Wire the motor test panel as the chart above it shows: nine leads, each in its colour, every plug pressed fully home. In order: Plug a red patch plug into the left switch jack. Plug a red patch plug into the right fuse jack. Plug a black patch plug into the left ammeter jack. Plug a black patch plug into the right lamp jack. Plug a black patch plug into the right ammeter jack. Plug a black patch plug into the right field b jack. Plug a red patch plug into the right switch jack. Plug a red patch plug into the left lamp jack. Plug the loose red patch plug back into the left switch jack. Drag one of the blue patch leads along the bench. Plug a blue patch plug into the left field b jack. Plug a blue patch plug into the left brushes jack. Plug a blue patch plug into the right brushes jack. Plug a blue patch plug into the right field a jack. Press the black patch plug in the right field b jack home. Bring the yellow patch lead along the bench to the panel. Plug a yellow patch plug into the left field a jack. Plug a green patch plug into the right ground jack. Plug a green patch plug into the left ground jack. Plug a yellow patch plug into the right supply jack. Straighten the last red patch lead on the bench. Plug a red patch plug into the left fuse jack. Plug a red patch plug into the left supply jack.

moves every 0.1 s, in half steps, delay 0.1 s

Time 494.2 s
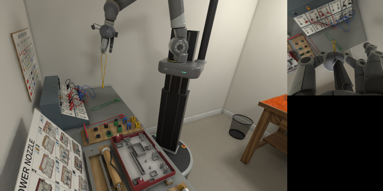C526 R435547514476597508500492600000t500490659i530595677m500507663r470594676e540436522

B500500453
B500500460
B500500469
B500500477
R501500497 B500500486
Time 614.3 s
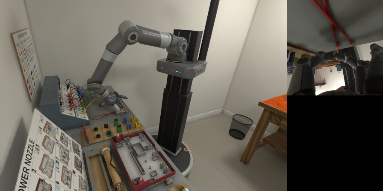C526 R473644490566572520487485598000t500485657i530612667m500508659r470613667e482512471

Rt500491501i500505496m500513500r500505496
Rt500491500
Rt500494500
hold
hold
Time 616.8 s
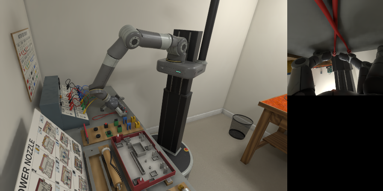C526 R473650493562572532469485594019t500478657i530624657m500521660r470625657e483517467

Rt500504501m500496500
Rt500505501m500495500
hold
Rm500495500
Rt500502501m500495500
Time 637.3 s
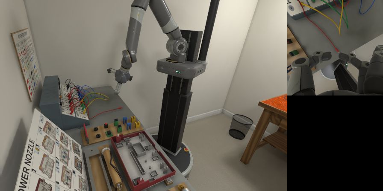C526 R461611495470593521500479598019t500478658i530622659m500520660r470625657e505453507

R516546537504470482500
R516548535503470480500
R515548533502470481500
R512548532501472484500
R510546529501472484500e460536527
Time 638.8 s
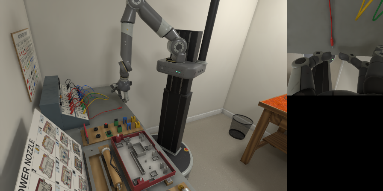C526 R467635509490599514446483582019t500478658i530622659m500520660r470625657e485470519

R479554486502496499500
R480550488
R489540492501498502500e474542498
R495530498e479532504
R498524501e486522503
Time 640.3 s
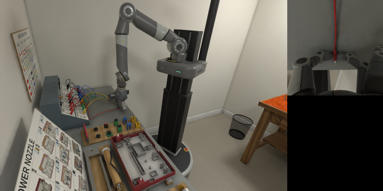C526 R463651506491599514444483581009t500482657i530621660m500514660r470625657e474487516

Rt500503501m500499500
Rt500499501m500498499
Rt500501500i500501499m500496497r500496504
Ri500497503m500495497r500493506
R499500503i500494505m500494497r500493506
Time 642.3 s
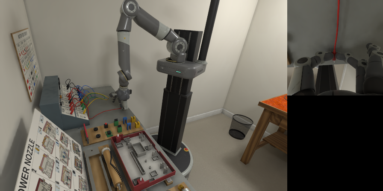C526 R469646497492598516452482586004t500483658i530601673m500511660r470599674e478482509

R523514466500510500500i500494503
R517514476500508500500
R511514486
R505514493500502500500
R503512496
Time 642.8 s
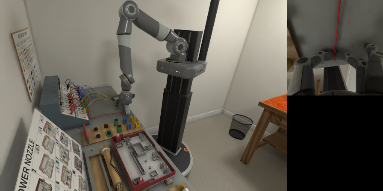C526 R474650490493598517459482589004t500483658i530595676m500511660r470595676e477485502

R500508500
hold
R500502500
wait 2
Rt500503498m500495498
Rt500501500m500499500
Rt500498500m500501500
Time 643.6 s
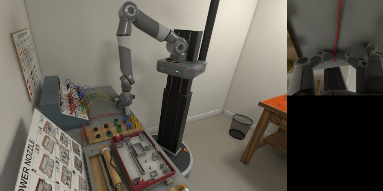C526 R474651490493598517459482590004t500484657i530595676m500511660r470595676e477487501

Rt500497500m500503500
Rt500495500m500504500
Rt500492501i500508496m500509500r500508496
Rt500492501i500517491m500509500r500517491
Rt500492502i500523486m500505500r500523486
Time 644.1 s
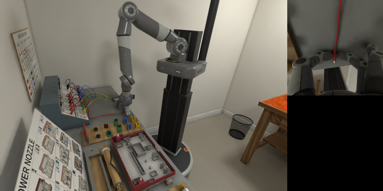C526 R474651490493598517459482590014t500480656i530599675m500517660r470599675e477487501

Rt500493502r500516489
Ri500512490r500512491
R500496500t500495503i500508493r500508493
R500484500t500495503i500506495r500506495
R498478501503500496500t500498502e505484518
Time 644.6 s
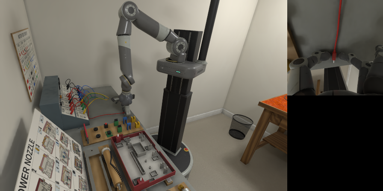C526 R474650490493598516459482590024t500473658i530622659m500520660r470622659e477486501

R497480499505500488500t500504500r500505496e496492531
R496482500507502483500t500505499e487504545
R495480498510502479500t500505499r500503497e483512554
R496478497511500474500
R498474496510500472500
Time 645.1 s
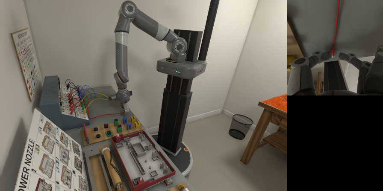C526 R473644490506597523458482589021t500476658i530624657m500520660r470625657e476485510

R496474497512502471500
R495474498512502471500
R496476497512500471500
R497480499511500477500
hold
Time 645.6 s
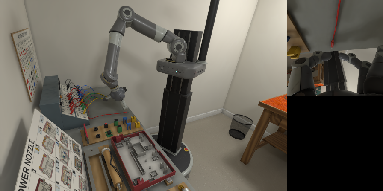C526 R473637489531589533454484587020t500477658i530624657m500520660r470625657e471492517

hold
hold
R500512500504506491500e484536508
R500526500508512480500e472570516
R497532504511512477500e472584516
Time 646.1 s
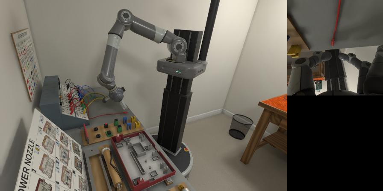C526 R473638489539585535455484588020t500477658i530624657m500520660r470625657e469496518

R499530503510512479500e477584516
R501528502510512479500e481586516
R501528502510512479500e486586516
R499530503507508487500e491572518
R500530500e496552518
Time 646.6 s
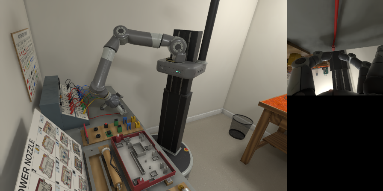C526 R473646490559572536463484591020t500477658i530624657m500520660r470625657e463520523

R503524501e497540517
R500520500e497530515
R500514500e499524512
R498510501e500512509
R498510501500500500500t500502501m500495500e499508503
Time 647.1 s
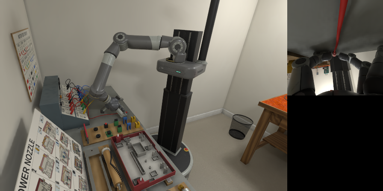C526 R474650490559572536463485591018t500479657i530624657m500520660r470625657e463530527

Re501508497
Rt500502501
Rt500502501m500495500
Rt500502501m500495500
Rt500502501m500495500
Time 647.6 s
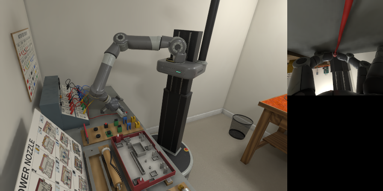C526 R474651489559572536462486592010t500481656i530624657m500514660r470625657e463531528

Rt500503502m500495500
Rm500501500
Rt500498502m500499500
Rt500499500i500498502m500496498r500497502
Rt500500499i500494505m500494497r500493506
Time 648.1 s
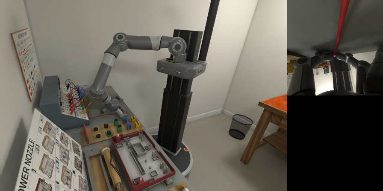C526 R474651489559572536462485592006t500483657i530624657m500512660r470625657e463531528

Rt500501500i500493506r500493506
R500502504i500492506r500492506
R500494504i500492506r500492506
R499488503i500492506r500492506
R500480500t500503499i500492505m500496498r500492505
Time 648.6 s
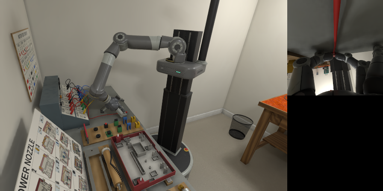C526 R474650490559572536463485591005t500482657i530615665m500510660r470614665e463530528

R500474500i500493505m500497499r500492505
R502472499t500502499i500496502m500498499r500495503
R502478499r500500501
Ri500501499r500503498
hold
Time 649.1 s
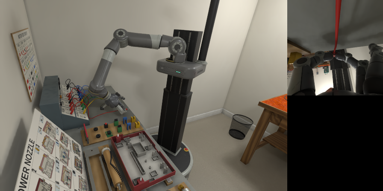C526 R474644490559572536463484591005t500482657i530607670m500510660r470607670e463525529

hold
R500498500t500503499i500502499m500495498r500502499
R500496500t500506498i500497502m500491496r500498502
R500492500t500507497i500493504m500490495r500493504
R501488502i500492505m500489494
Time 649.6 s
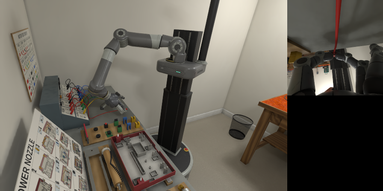C526 R474643490559572536463484591005t500483658i530608669m500510660r470609669e463525529

R500482500t500508496i500492504r500494503
R499472498501500502500i500493503r500493503
R498460492504502512500r500493503e505456506
R495452487507504523500t500507496i500496502r500494503
R493450481509504531500t500508495m500488493
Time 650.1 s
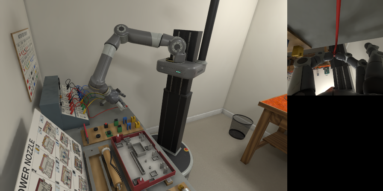C526 R473635489555575537465480592004t500483658i530597675m500511661r470597675e464518530

R493454477508504534500t500509495m500485492
R489456474508506534500t500511493m500483490
R487460475507508535500t500512493m500481489
R486462473507508535500t500513492i500499500m500479487
R486464473507508535500t500515491m500477485
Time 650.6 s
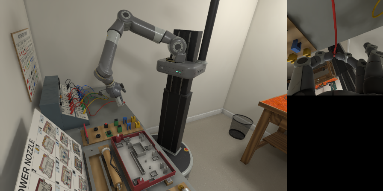C526 R470623482530586541480464591004t500483658i530595676m500510661r470595676e469497523

R484466472505508536500r500499500e527448468
R482468473503510537500
R482472473502510535500
R481474472502510535500
R479478472502512535500
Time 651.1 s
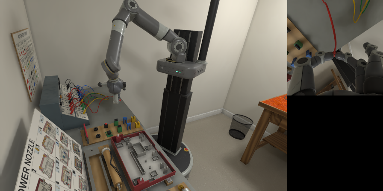C526 R464615475503590543502457590004t500483658i530594676m500510662r470594676e477482513

R478480475501512533500
R476484474499512534500
R475486472499514537500
R476490474498514535500
R474492475498512535500e519496459
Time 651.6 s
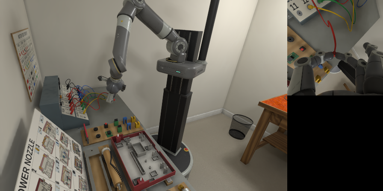C526 R457610467479587544528463588004t500483658i530594676m500510662r470594676e485474501

R472496476498512535500
R470500477497512533500
R470504477495512534500
R471508479496512536500
R469512480496512536500
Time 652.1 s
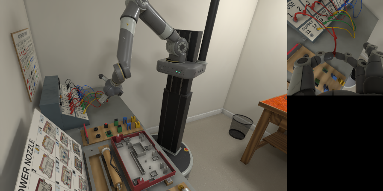C526 R448610461457579545549479585004t500483658i530594676m500510662r470594676e490475489

R467516479493512535500
R466520482493510535500e505538448
R467524483494508537500e504546446
R464530482494508537500
R464536482494506537500
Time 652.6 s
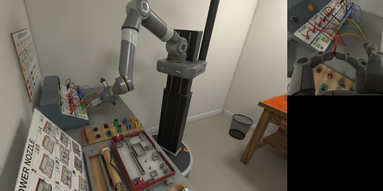C526 R438615456438563546561503579004t500483658i530594676m500510662r470594676e492484474

R463542485494504537500
R461546486493504535500
R464546487496502531500
R469544489498500526500
R477542489497500520500e503566476
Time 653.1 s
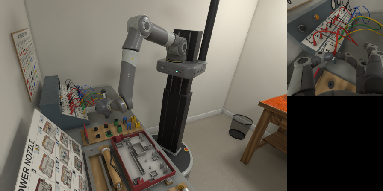C526 R427626451423543546560526575004t500483658i530594676m500510662r470594676e495504458

R483534493497500513500
R490520498
Rt500513491m500479486
Rt500510493i500498501m500485490r500498501
Rt500507495m500489493
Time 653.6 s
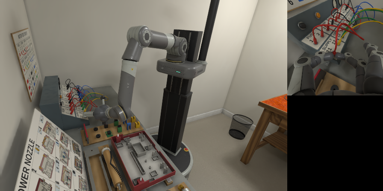C526 R424632450420538546558532575004t500483658i530594676m500510662r470594676e496515454

R498500501i500499501r500499501
R493496508
R485492514i500501500r500501500
R483494515
R487498509
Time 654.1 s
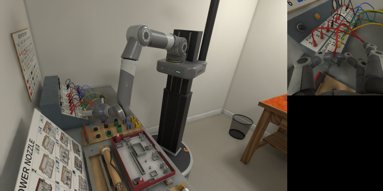C526 R422631452420538546558532575004t500483658i530594677m500511662r470594677e495514455

R492504502
R495508498
R495508498
R496508500
R497508499
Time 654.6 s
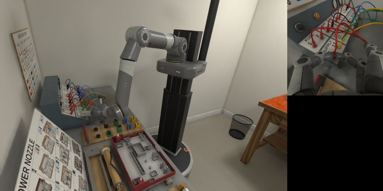C526 R420633452420538546558532575004t500483658i530594677m500511662r470594677e494515456

R497506499
R497504499t500508495m500488493r500501499
Rt500509494i500501499m500485491
Rt500511494m500483490
Rt500512492m500481488
Rt500515490m500476484
R496506502t500518488m500472480
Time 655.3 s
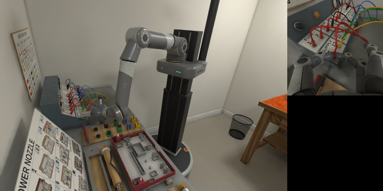C526 R420633452420538546558532575004t500483658i530595676m500511661r470595676e494517456

R496508505m500471479
R495510507t500519488
R495512507
R496510505
R498508501
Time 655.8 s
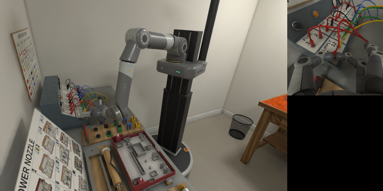C526 R419635453420538546558532575004t500484657i530595676m500511662r470595676e493518456

R496508500t500517489m500469477
hold
hold
hold
R499504503t500509495m500483490
R501502502t500500501m500499500
